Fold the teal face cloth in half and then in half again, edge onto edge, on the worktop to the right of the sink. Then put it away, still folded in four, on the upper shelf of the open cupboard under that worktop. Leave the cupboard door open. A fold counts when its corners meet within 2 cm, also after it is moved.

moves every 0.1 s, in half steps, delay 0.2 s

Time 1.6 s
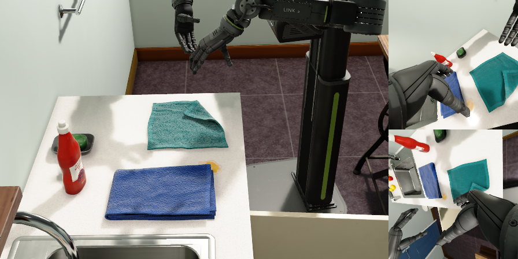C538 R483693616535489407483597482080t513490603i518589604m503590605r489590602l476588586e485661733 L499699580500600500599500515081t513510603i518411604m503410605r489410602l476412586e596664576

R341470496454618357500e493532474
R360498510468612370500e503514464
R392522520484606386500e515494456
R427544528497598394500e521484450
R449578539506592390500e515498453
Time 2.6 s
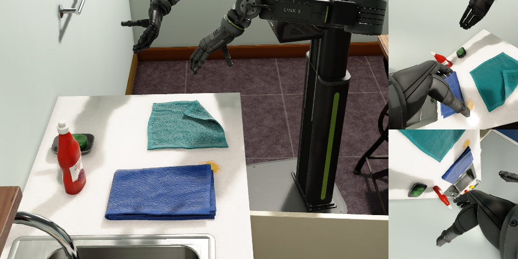C538 R440701619409529471539541417080t513490603i518589604m503590605r489590602l476588586e485669723 L499699579500600500599500515081t513510603i518411604m503410605r489410602l476412586e596664576

R545664541487562366500e486614499
R551630531490550385500e494596501 L505498502
R547598524492540406500
R537570518494530430500
R526544513498520454500
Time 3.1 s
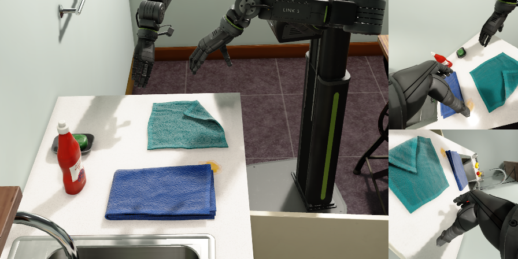C538 R445740630468595497514501401080t513490603i518589604m503590605r489590602l476588586e480691723 L499699580500600500599500515081t513510603i518411604m503410605r489410602l476412586e596665576

R516524509
hold
R505502504500502496500
hold
hold
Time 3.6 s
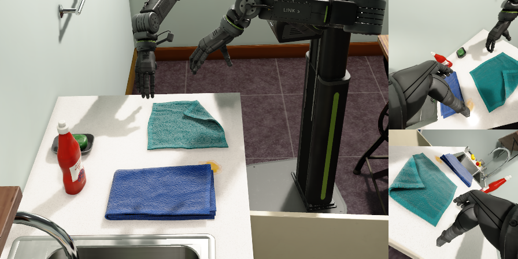C538 R451750632499600497500497400080t513490603i518589604m503590605r489590602l476588586e480699724 L499699580500600500599500515081t513510603i518411604m503410605r489410602l476412586e597665576

hold
hold
hold
R505496504
hold
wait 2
